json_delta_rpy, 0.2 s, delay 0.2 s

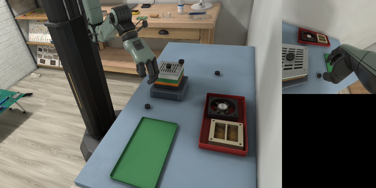R 478 -189 156, 0 1 -100, 87 -49 -1, 38, tips 19 28 148, 31 85 149, 8 84 149, -13 48 80. Camera 876 -818 623, -46 66 -60, 86 50 -12

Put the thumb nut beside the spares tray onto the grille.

{"arm": {"position": {"x": -2.1, "y": -4.0, "z": -35.3}, "rotation": {"roll": 0.0, "pitch": 0.2, "yaw": 0.8}}}
